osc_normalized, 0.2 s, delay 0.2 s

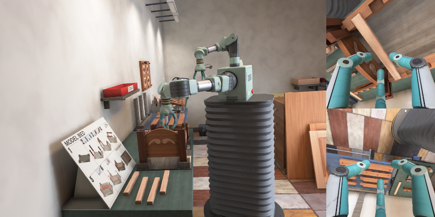R 363 -321 341, 0 0 -100, 0 100 0, 52, tips 0 -34 147, 29 17 147, -30 17 147. L 368 337 123, 2 -5 -100, -31 95 -5, 42, tips 0 29 147, 25 -14 147, -25 -14 147. Base. Camera -304 1671 506, 46 -87 -17, -89 -45 -8

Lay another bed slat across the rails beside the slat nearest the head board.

[0.001, -0.002, -0.001, 0.000, 0.000, 0.000, 0.26, 0.000, 0.000, 0.000, 0.000, 0.000, 0.000, 0.000, 0.000, 0.000, -0.114, 0.253, 0.168, 0.024, -0.013, -0.221, 0.28, 0.000, 0.000, 0.000, 0.000, 0.000, 0.000, 0.000, 0.000, 0.000, 0.000, 0.000, 0.000]
